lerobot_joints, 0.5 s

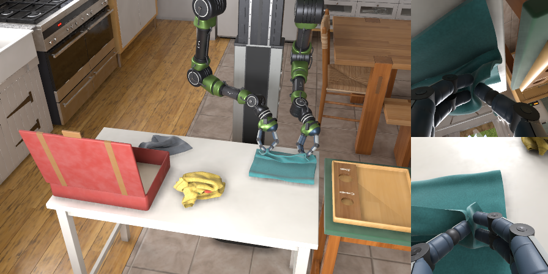R joints -62 -16 106 -24 -33 150, 374 92 58, 73 -1 -68, -4 -100 -3, 1, tips 0 -19 144, 12 0 145, -12 0 144. L joints 2 -41 116 -81 -32 -47, 375 285 58, 74 -1 -68, 33 88 35, 1, tips 0 2 144, 12 -16 146, -12 -17 145. Torso joints 652. Base. Camera 2027 173 1232, -81 -18 -56, -20 98 -1
{"right_j1.pos": -62.3, "right_j2.pos": -16.1, "right_j3.pos": 106.4, "right_j4.pos": -23.7, "right_j5.pos": -33.4, "right_j6.pos": 149.8, "right_grip.pos": 1, "right_thumb_x.pos": 0.0, "right_thumb_y.pos": -18.6, "right_thumb_z.pos": 143.7, "right_index_x.pos": 11.5, "right_index_y.pos": 0.4, "right_index_z.pos": 145.2, "right_middle_x.pos": -11.5, "right_middle_y.pos": -0.4, "right_middle_z.pos": 143.8, "left_j1.pos": 2.4, "left_j2.pos": -40.7, "left_j3.pos": 116.4, "left_j4.pos": -80.7, "left_j5.pos": -31.9, "left_j6.pos": -47.3, "left_grip.pos": 1, "left_thumb_x.pos": 0.0, "left_thumb_y.pos": 1.7, "left_thumb_z.pos": 143.7, "left_index_x.pos": 11.5, "left_index_y.pos": -15.7, "left_index_z.pos": 145.6, "left_middle_x.pos": -11.5, "left_middle_y.pos": -16.7, "left_middle_z.pos": 144.6, "t1.pos": 652.5, "forward.pos": 0.0, "left.pos": 0.0, "turn_left.pos": 0.0}

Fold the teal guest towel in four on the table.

{"right_j1.pos": -52.6, "right_j2.pos": -10.9, "right_j3.pos": 115.1, "right_j4.pos": -3.3, "right_j5.pos": -48.2, "right_j6.pos": 130.2, "right_grip.pos": 0, "right_thumb_x.pos": 0.0, "right_thumb_y.pos": 9.2, "right_thumb_z.pos": 129.7, "right_index_x.pos": 11.5, "right_index_y.pos": -20.6, "right_index_z.pos": 132.7, "right_middle_x.pos": -11.5, "right_middle_y.pos": -19.0, "right_middle_z.pos": 133.1, "left_j1.pos": 0.9, "left_j2.pos": -34.3, "left_j3.pos": 127.6, "left_j4.pos": -53.7, "left_j5.pos": -43.2, "left_j6.pos": -81.3, "left_grip.pos": 0, "left_thumb_x.pos": 0.0, "left_thumb_y.pos": -23.3, "left_thumb_z.pos": 125.8, "left_index_x.pos": 11.5, "left_index_y.pos": 8.4, "left_index_z.pos": 135.5, "left_middle_x.pos": -11.5, "left_middle_y.pos": 1.5, "left_middle_z.pos": 137.1, "t1.pos": 652.5, "forward.pos": -0.2, "left.pos": 0.0, "turn_left.pos": 0.0}
